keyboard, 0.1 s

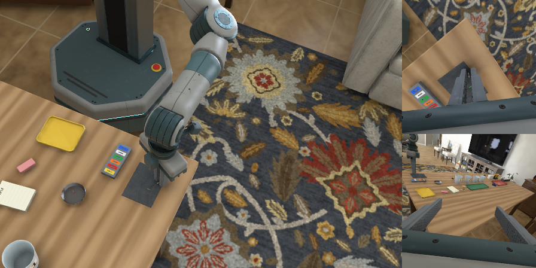R -658 844 834, 37 26 -89, -90 -13 -41, 128. L 0 1049 492, 0 100 0, 64 0 -77, 10. Camera 1070, 9 85 52, 100 -10 0

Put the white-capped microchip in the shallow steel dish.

L> f1 w1
